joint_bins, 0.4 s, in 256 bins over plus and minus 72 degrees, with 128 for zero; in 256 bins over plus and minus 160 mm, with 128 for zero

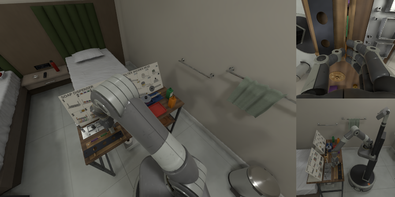R joints -53 40 -6 102 -5 44 2, 426 412 45, 0 0 -100, 87 50 0, 0, tips 0 -12 176, 30 10 178, 0 11 178, -30 11 178. Torso joints 760. Base. Camera 20 151 822, 67 -6 -74, -8 -100 0

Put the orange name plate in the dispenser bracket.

120 127 126 116 122 141 133 0 128 128 128 128 128 128 128 128 128 128 128 128 128 128 128 128
